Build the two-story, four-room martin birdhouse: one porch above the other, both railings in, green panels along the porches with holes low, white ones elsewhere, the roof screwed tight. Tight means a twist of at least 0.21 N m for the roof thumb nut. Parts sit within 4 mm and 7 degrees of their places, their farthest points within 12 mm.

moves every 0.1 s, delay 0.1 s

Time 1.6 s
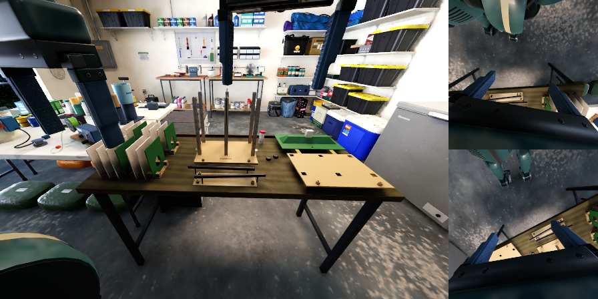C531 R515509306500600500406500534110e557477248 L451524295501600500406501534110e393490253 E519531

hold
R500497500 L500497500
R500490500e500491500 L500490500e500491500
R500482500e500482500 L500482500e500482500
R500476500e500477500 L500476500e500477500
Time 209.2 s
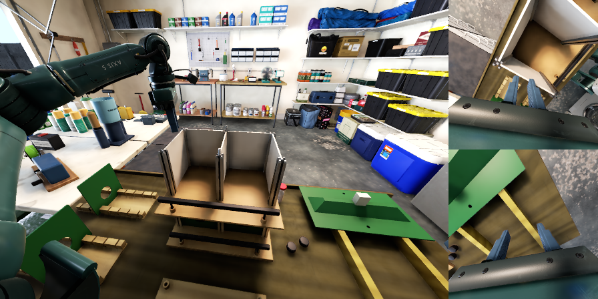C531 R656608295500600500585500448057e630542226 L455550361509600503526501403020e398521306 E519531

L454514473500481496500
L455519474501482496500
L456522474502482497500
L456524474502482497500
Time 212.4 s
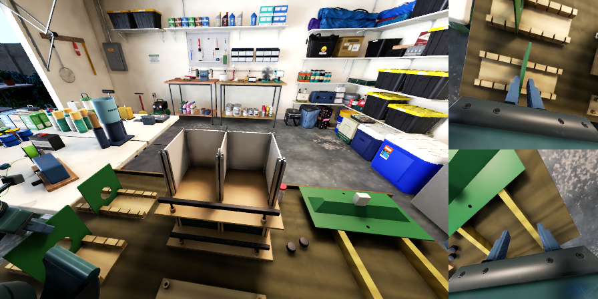C531 R656609295500600500585500448057e630542226 L372606313505594534599499487011e379572222 E519531

hold
hold
hold
hold
L500492500
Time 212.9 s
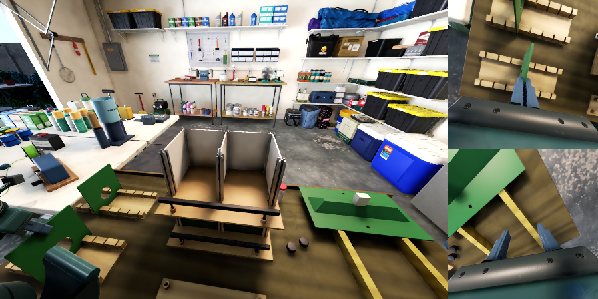C531 R656608295500600500585500448057e630542226 L372606313505594534599499487003e379572222 E519531

L500482500
L501471500e495494506
L504463501500501500500e493492509
L513457506502504500500e492492514
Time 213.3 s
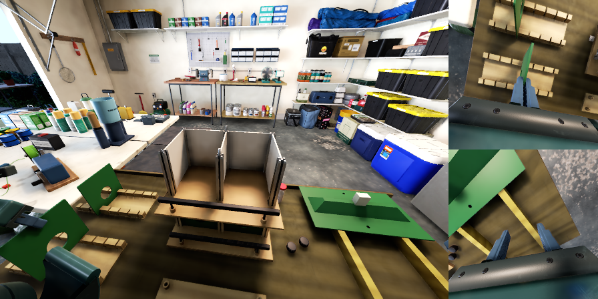C531 R656608295500600500585500448057e630542226 L372595314505594534599499486003e377569224 E519531

L522454511503507500500e490490519
L529455514504509500500e490491524
L533457515504509499500e489483523
L535458516504510499500e489479523
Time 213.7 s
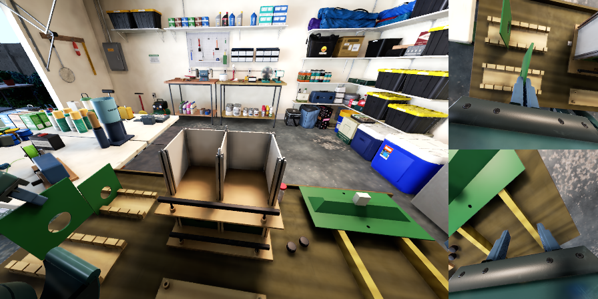C531 R656608295500600500585500448057e630542226 L384576319510592538597500475003e373564233 E519531

L535459516504510499500
L535459517505510499500
L535459516505510498500
L535458516504510498500
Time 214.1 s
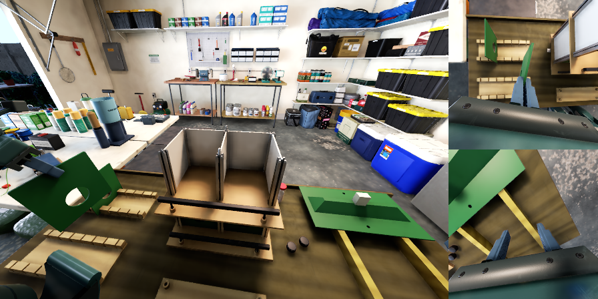C531 R656608295500600500585500448057e630542226 L398558325517589542592501461003e370556247 E519531

L534458516504510498500
L535458516504511498500
L535458516505511498500
L535458515505510498500
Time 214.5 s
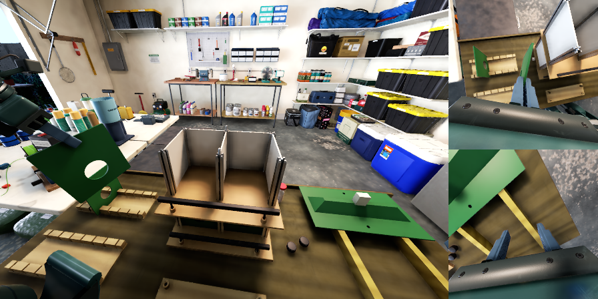C531 R656608295500600500585500448057e630542226 L413540332526586544585501447003e370548265 E519531

L535458515504509498500
L535458515504510497500
L535459515504510497500e519476541
L536460514504511498500e521472537
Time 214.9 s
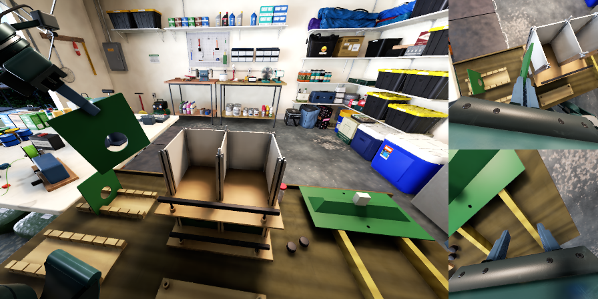C531 R656608295500600500585500448057e630542226 L428523338536583544577501436003e377539284 E519531

L539462512503512499500
L545469507501513500500
L549477502500515502500
L552485497499516504500
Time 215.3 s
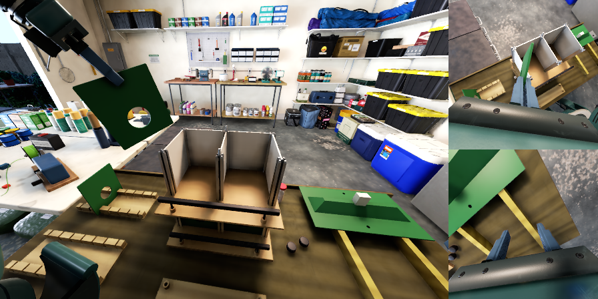C531 R656608295500600500585500448057e630542226 L446510341543582537563503422003e388527298 E519531

L553492493498517506500e528476521
L554496491498517507500e527473515
L554497491498517506500e529474514
L554498491498518506500e534478516
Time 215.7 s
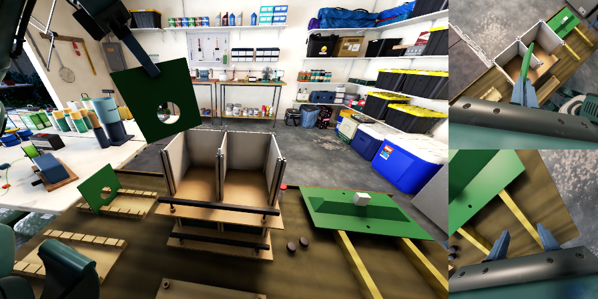C531 R656608295500600500585500448057e630542226 L469507337543587524541505409003e400517306 E519531

L555500492498518505500e536478514
L555501493497518504500e538480513
L554502493497518504500e541483513
L554502494497518504500
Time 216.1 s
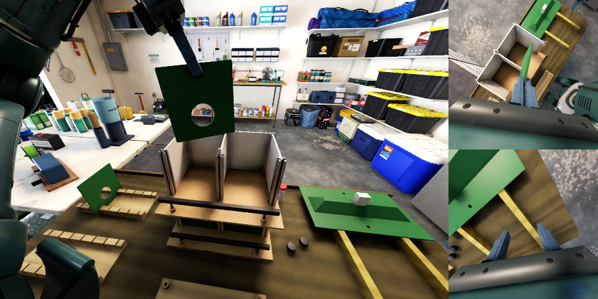C531 R656608295500600500585500448057e630542226 L492507334541591509516503401003e417508312 E519531

L554502494497517504500
L551502494498516504500
L544503495499515504500
L530508496499510502500
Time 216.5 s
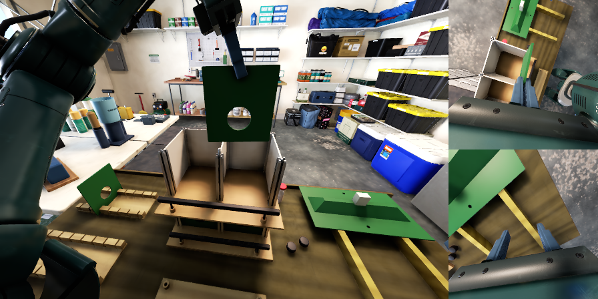C531 R656608295500600500585500448057e630542226 L513508331535594497492500400003e437504316 E519531

L516512498499505501500
L505509500500502500500
hold
hold
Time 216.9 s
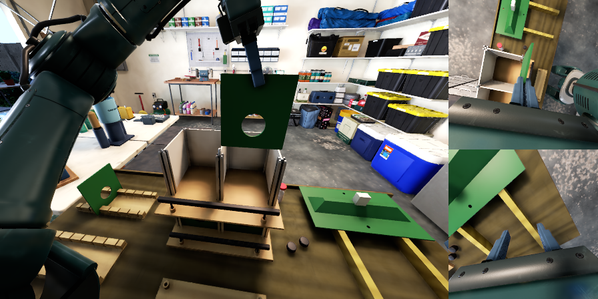C531 R656608295500600500585500448057e630542226 L517512331534594495487500401003e441505317 E519531

hold
L499502500
L499505500500501500500
L499508500
L500510500
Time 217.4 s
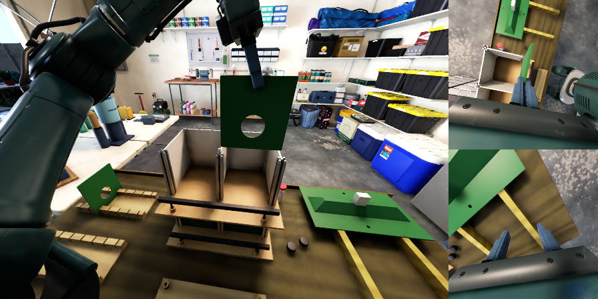C531 R656608295500600500585500448057e630542226 L517513331534594495486500401003e440507317 E519531

L500512500
L500514500
L500513500
L500512500
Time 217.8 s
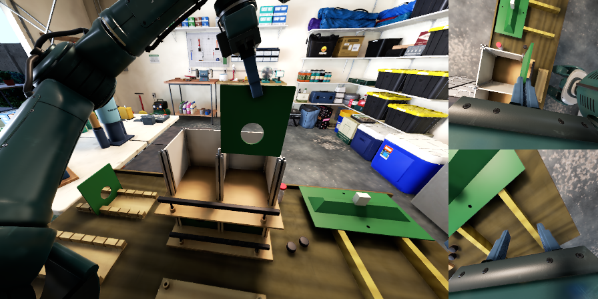C531 R656608295500600500585500448057e630542226 L517519331534594495486500401003e438509319 E519531

L500507500
hold
hold
L499512500500500500506
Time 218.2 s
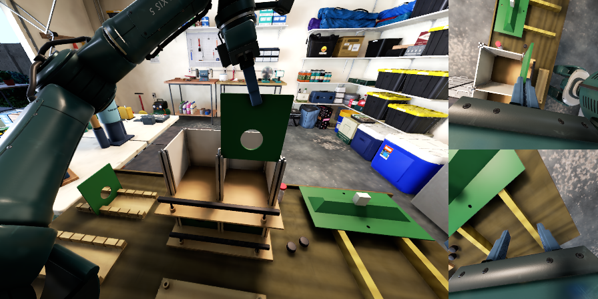C531 R656608295500600500585500448057e630542226 L517521331534594495486500401003e437510319 E519531

L499524500
L500536500
L500540500500500501500e488516505
L500538500500500506500
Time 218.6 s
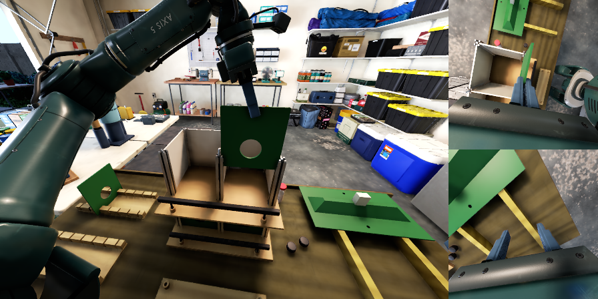C531 R656608295500600500585500448057e630542226 L517532331534594495486500401004e433517321 E519531

L499531500501500512500
L498529500502500517500
L498528500503499518500
L497527501502499517500
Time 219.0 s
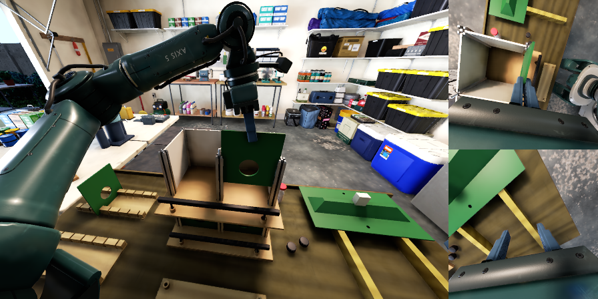C531 R656608295500600500585500448057e630542226 L517546331518598497486500401004e438518323 E519531

L497525501502500515500
L498525500501500510500
L499524500
L499519500
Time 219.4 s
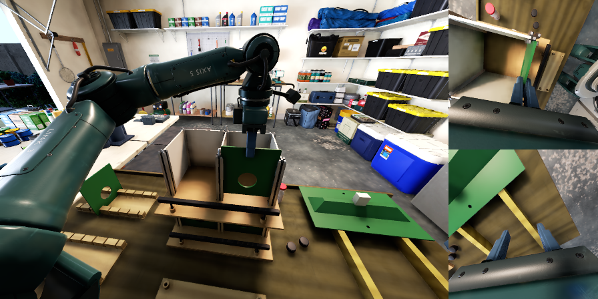C531 R656609295500600500585500448057e630542226 L517557331501600499487499401004e443520324 E519531

L499513500500500500510
hold
L500502500
hold
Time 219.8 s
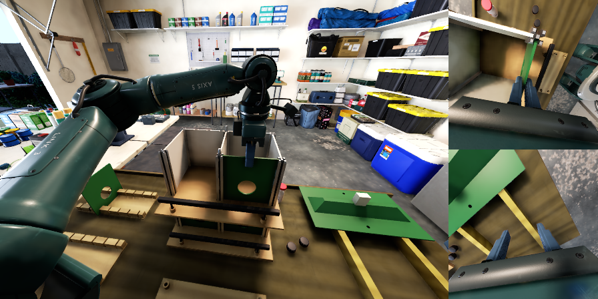C531 R656608295500600500585500448057e630542226 L516561331501600499487499401014e442521324 E519531

L500500500
hold
hold
hold
L500490500
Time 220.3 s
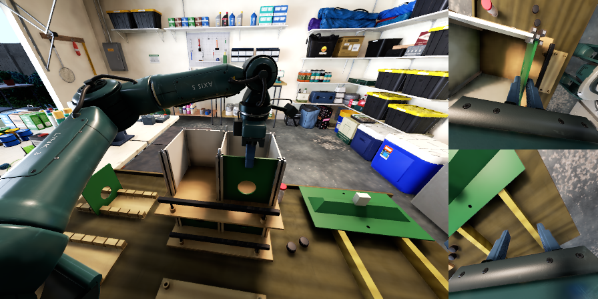C531 R656608295500600500585500448057e630542226 L516561331501600499487499401014e443521324 E519531

L500479500
L500468500
L500463500e505476490
L500468500e503473488
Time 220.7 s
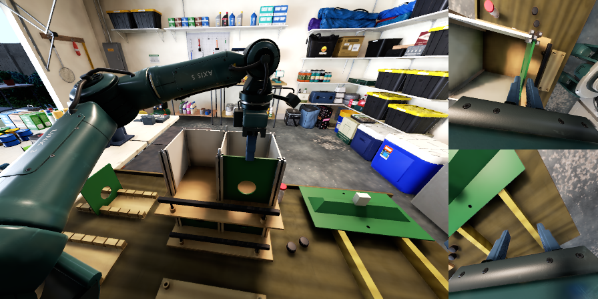C531 R656608295500600500585500448057e630542226 L516552331501600499487499401014e444515322 E519531

L500477499e503481491
L500489500
hold
hold
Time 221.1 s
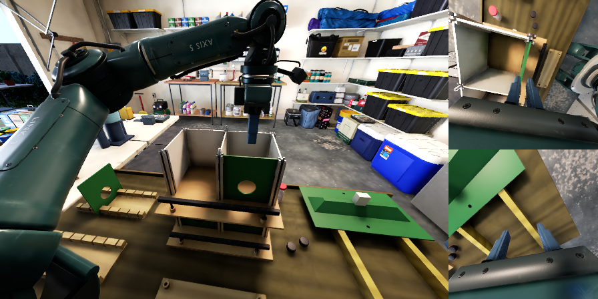C531 R656608295500600500585500448057e630542226 L516543331501600499487499401014e445510320 E519531

hold
B500500501
L500500500 B500503509
B500509523
B500516540
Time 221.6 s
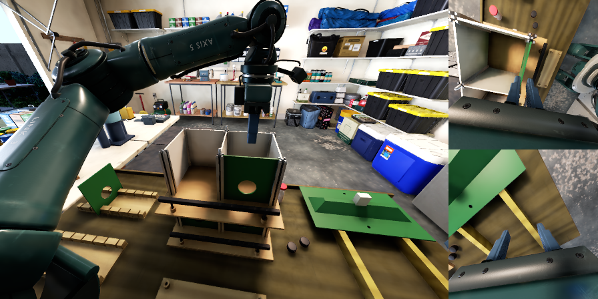C531 R656608295500600500585500448057e629542228 L516543331501600499487499401014e442510320 E519531

B499521554
B499525564
B499527570
B499528571
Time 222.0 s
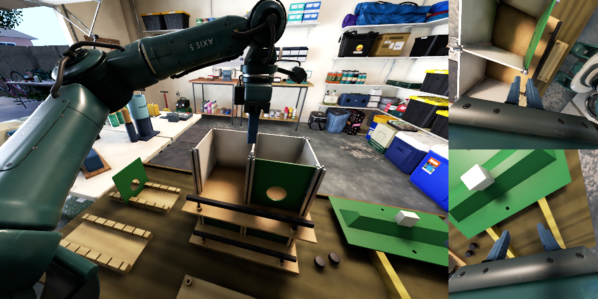C531 R656608295500600500585500448057e629542230 L516543331501600499487499401014e441510319 E519531

B498526568
B498523560
B499519549
B500513534
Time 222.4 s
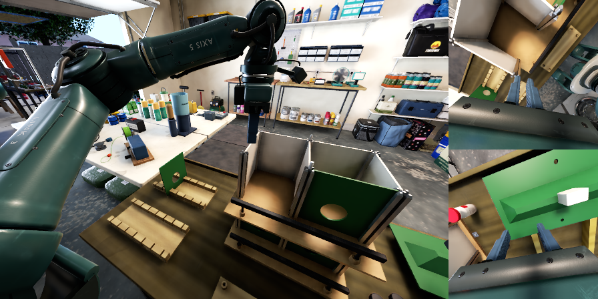C531 R656608295500600499585500448057e630542228 L516543331501600499487499401014e443510319 E519531

B500506517
hold
hold
hold
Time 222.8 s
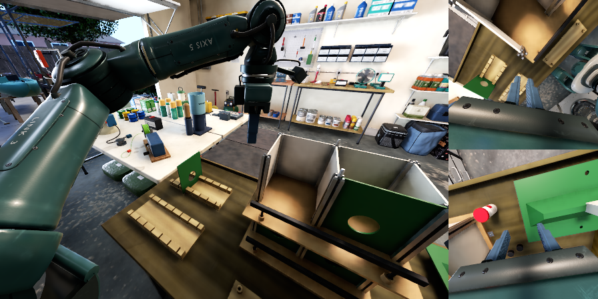C531 R656608295500600499585500448057e630542226 L516543331501600499487499401014e445510320 E519531

hold
hold
hold
hold
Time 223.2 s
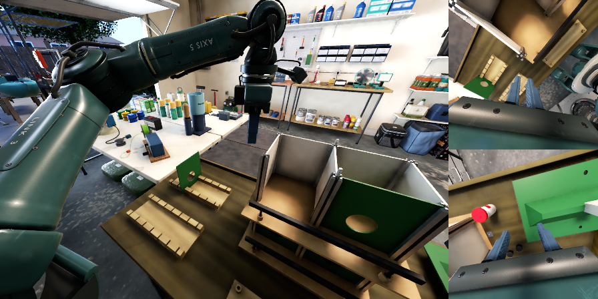C531 R656608295500600500585500448057e630542226 L516543331501600499487499401014e445510320 E519531

E496501
E476503
E445507
E412511
